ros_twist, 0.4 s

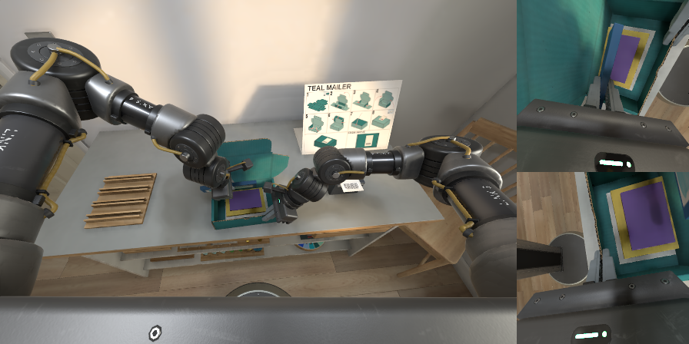R 394 -25 58, -7 54 -84, 99 14 0, 2. L 465 92 144, 39 -12 -91, -92 -13 -37, 11. Base. Head 0 53. Camera 124 0 663, 61 0 -80, 0 -100 0

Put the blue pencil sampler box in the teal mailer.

right_twist: {linear: {x: 0.000, y: 0.000, z: 0.000}, angular: {x: 0.00, y: 0.00, z: 0.00}}
right_gripper: {position: 0.000}
left_twist: {linear: {x: 0.023, y: -0.093, z: -0.130}, angular: {x: 0.02, y: -0.20, z: -0.01}}
left_gripper: {position: 0.000}
cmd_vel: {linear: {x: 0.000, y: 0.000}, angular: {z: 0.000}}
head: {pan: 0.00, tilt: 0.00}
